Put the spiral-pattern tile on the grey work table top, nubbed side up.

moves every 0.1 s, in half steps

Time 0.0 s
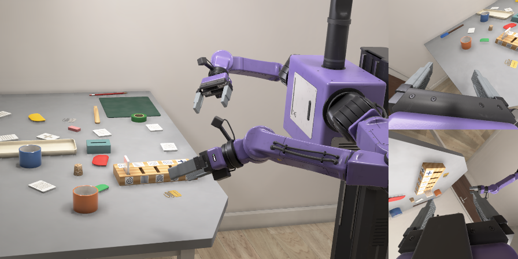C519 R524656754481550415583463459094e612644829 L500660619415548521542537583094e621631568

hold
R490502491502502500500
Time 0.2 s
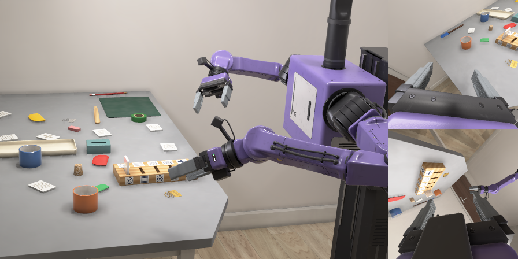C519 R524656754481550415583463459094e612644829 L500660619415549521542537583094e621631568

R476506480504504501500
R449514464510512500500
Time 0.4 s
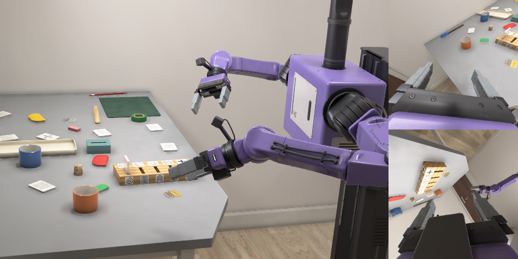C519 R521657752479551416583464457094e610644830 L501660619415548521542537583094e621631568

R421520449516524500500
R404524437523534499500
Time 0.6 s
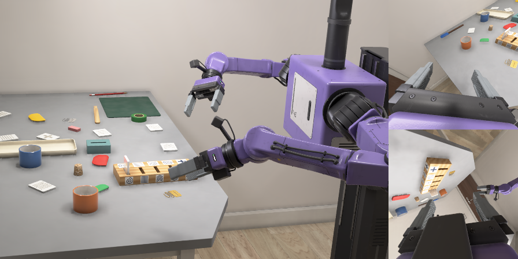C519 R513659748474556421579466449094e602641832 L501660619415548521542537583094e621631568

R397524429526540502500
R401524422528542504500
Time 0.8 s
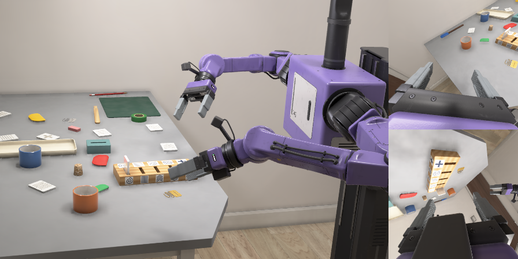C519 R504662741465562430572471437094e591634834 L500660619415549521542537583094e621631568

R404522416528542504500
R411524412527544506500
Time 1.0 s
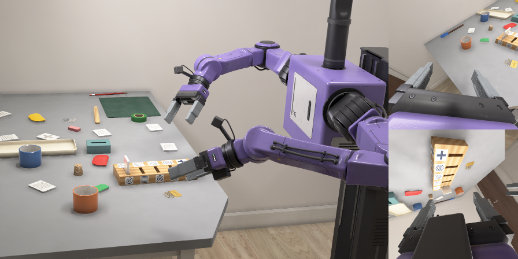C519 R496664734456568441564477426094e577626832 L500660619415549521542537583094e621631568

R416528409527546506500
R421534408529550509500e327418388
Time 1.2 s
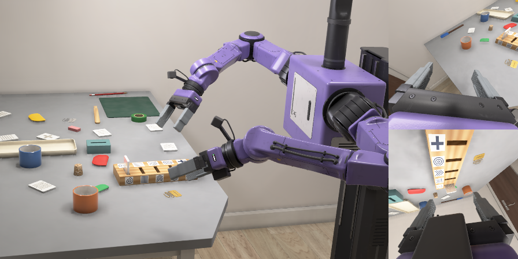C519 R488667726448572454553485417094e561617826 L500660619415549521542537583094e621631568

R424542413530554511500
R429548426524546512500
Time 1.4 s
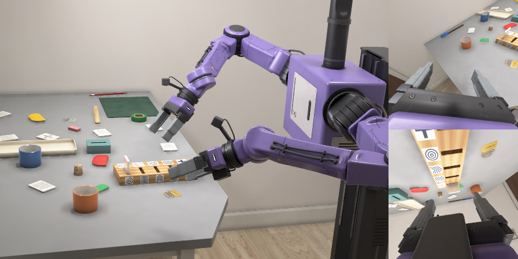C519 R481671718440574470539495408094e546611815 L500660619415549521542537583094e621630568

R432552446514530509500
R446548467
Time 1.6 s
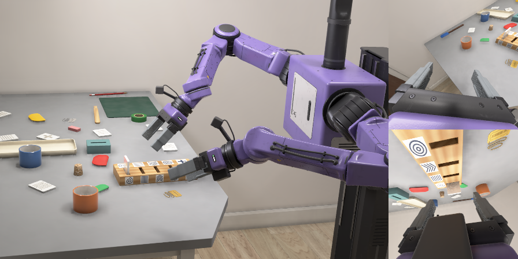C519 R475676714436574478532499405094e536609803 L500660619415549521542537583094e621630568

R461540483502506502500
R475526492
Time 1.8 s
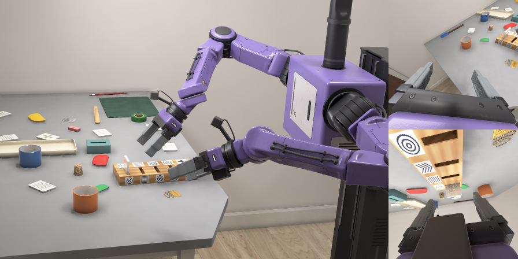C519 R472679712436574479530500405094e533610799 L500660619415549521542537583094e621630568

hold
hold
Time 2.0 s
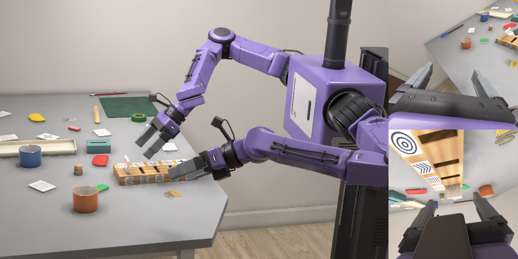C519 R471680712435574480530500405094e532611798 L500660619415549521542537583094e621630568

hold
hold
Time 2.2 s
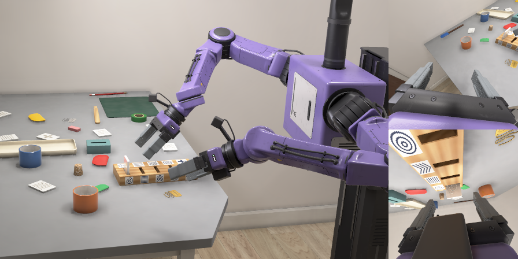C519 R471680712435573480530500405094e532611798 L500660619415548521542537583094e621630568

R490510498500500500482
R481522494
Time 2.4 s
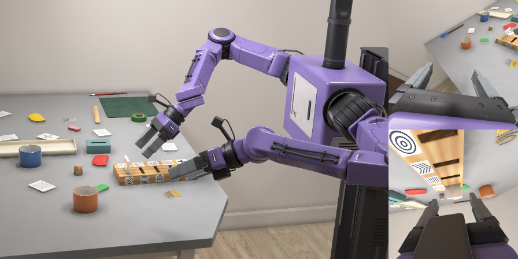C519 R470681712435573480530500405076e532611798 L501660619415548521542537583094e621630568

R471532491
R465538490500500502500
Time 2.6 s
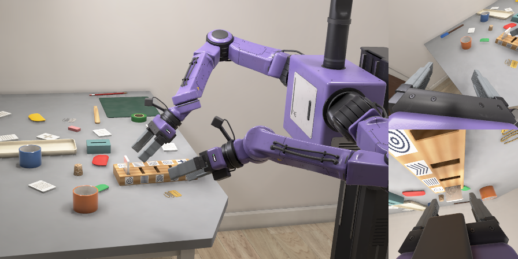C519 R468684711435573480530500405076e531613796 L500660619415549521542537583094e621630568

R467538490
R471534491
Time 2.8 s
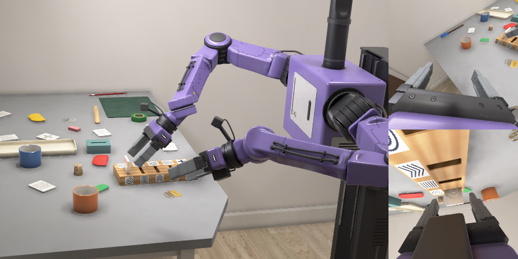C519 R465688710435573479530500405076e529615794 L500660619415549521542537583094e621630568

R477526493
R483520494
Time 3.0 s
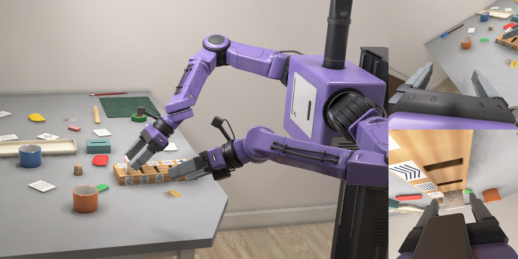C519 R463690709435573479530500405076e528616792 L500660619415549521542537583094e621630568

hold
R496504499
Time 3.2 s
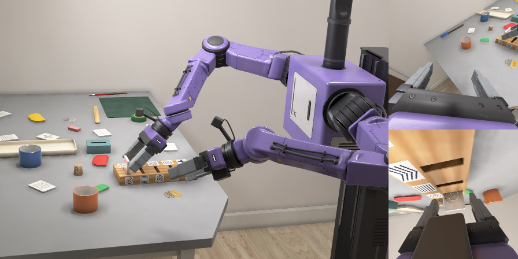C519 R462691709435573479530500405076e528617791 L500660619415549521542537583094e621630568

hold
R500500500500500500460
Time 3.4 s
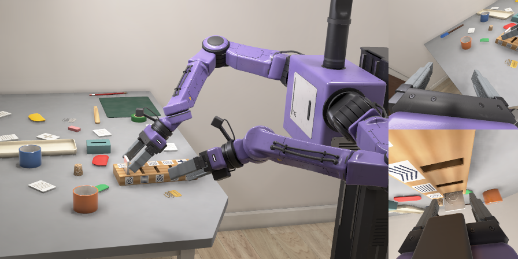C519 R462691709435573479530500405076e527617791 L500660619415548521542537583094e621630568

R500500500500500500460
R500500500500500500460
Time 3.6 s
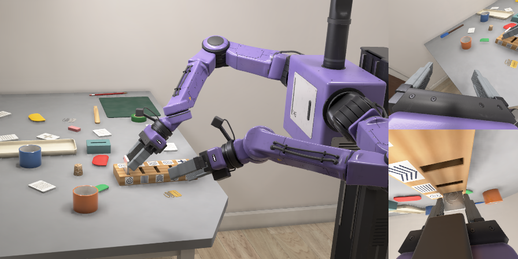C519 R462691709435573479530500405049e527617791 L500660619415548521542537583094e621630568

R500500500500500500490
R500500500500500500490
R500500500500500500490
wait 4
R500480500
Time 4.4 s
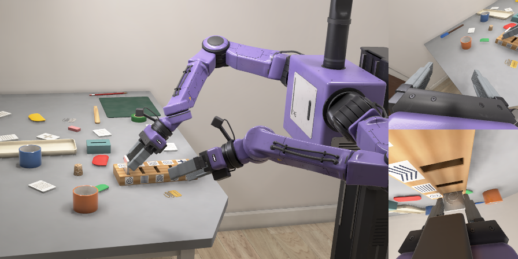C519 R462691709435573479530500405049e527617791 L500660619415548521542537583094e621630568

R500458500
R500432500
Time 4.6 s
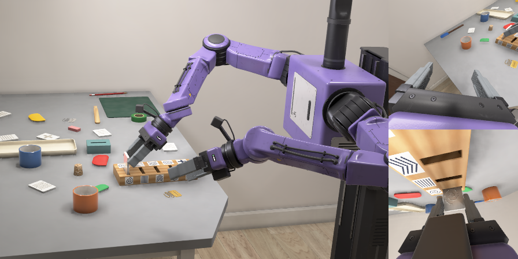C519 R462687709435573479530500405049e528616792 L500660619415549521542537583094e621630568

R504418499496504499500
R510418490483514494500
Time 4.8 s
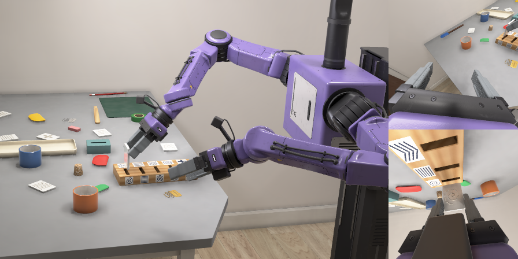C519 R462679709435573479529498404049e529612793 L500660619415548521542537583094e621630568

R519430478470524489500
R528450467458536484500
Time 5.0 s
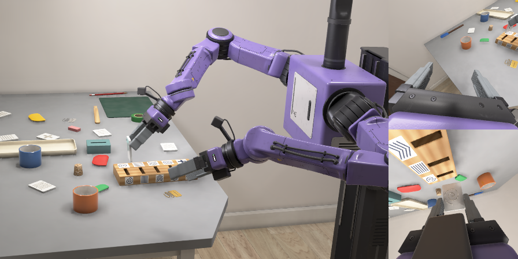C519 R464673707436573477520487403049e530611794 L500660619415548521542537583094e621630568

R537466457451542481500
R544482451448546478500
